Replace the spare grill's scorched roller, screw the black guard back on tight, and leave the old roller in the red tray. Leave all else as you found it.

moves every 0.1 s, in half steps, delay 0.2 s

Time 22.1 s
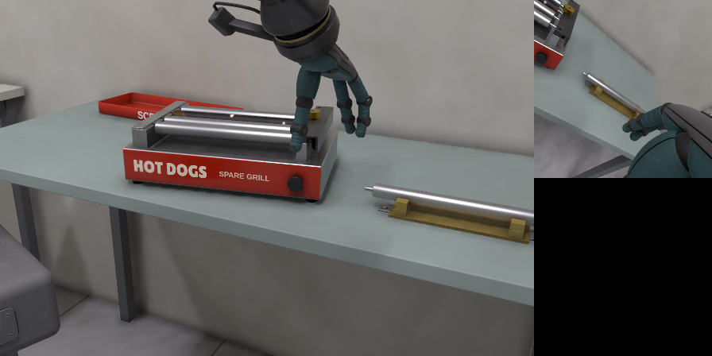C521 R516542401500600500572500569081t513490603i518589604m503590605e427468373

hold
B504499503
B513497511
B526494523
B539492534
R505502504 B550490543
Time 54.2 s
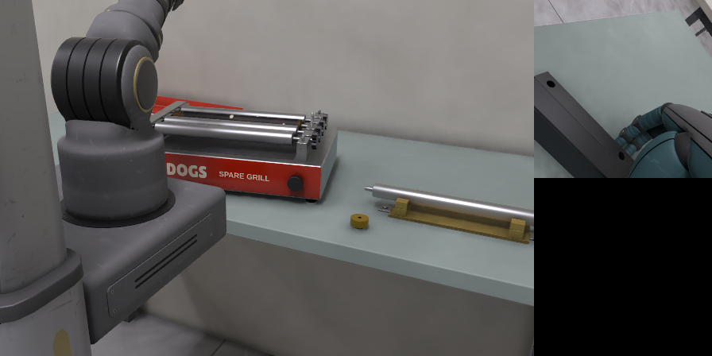C521 R419592537530595494408531523033t512516605i518561606m504562606e458502474

Rt500498500i500502500m500502500
Rt500495500i500506500m500505500
Rt500495500i499507500m500507499
Rt501496500
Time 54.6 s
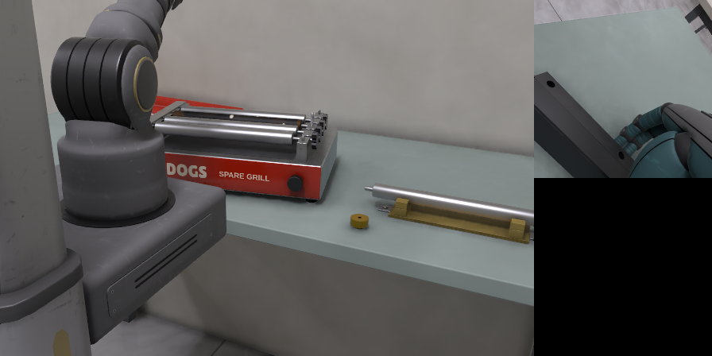C521 R419592537531595494408531524037t512514605i518564606m504564606e458501474

Ri500502500m500502500
R498492501
R496480501m500499500
R491462502
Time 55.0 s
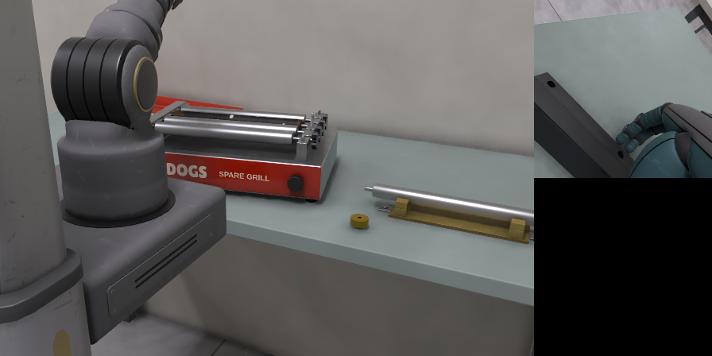C521 R419592537531595494408531524048t513510605i518570606m504571605e458501474

R488446501500502500500
R490432503502512503500
R494422502505526506500
R502416499508538507500
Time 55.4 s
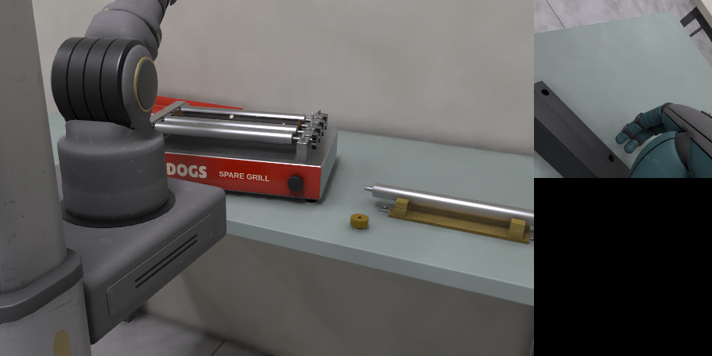C521 R418587538531595494408531524048t513509605i518570606m504570605e457499473

R505414496509544506500
R510418497510544507500
R516426495510544507500m500499500
R531438491510544507500t500506500i500494500m500495500
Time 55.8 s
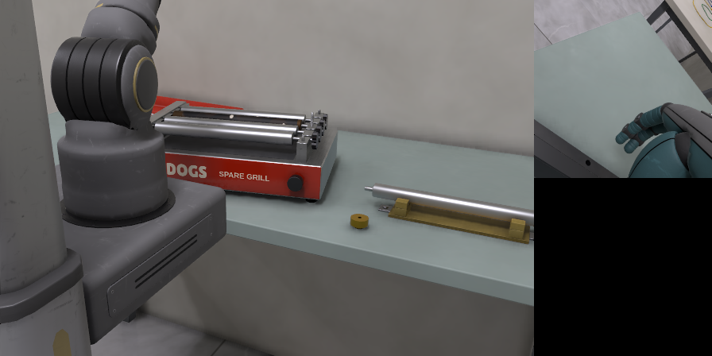C521 R417573538526596492414527543048t513509605i518570606m504570605e457489467

R545450486509544506500t500510500i500489500
R562466483509544506500t500505500i500493500m500495500
R576480481508544507500t500504500i500494500m500495500
R589492478509544508500t500503500m500495500
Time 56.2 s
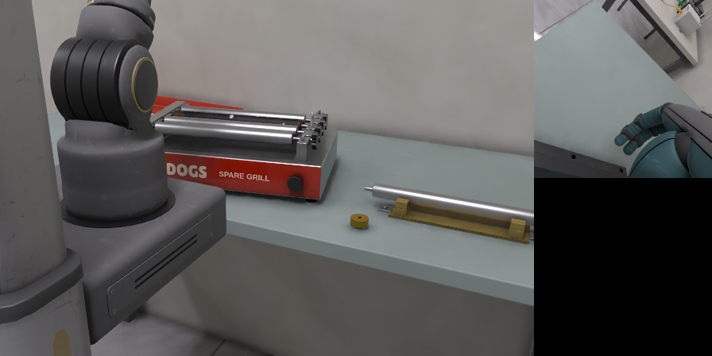C521 R421561537520598492427520566040t513513605i518565606m504566605e457480457

R595498473510544507500t500505499i499495499m500499500
R598502471509544506500t500500499i500499500m500499500
R599502472509544506500t500501500m500498500
R599502472509544506500m500498500
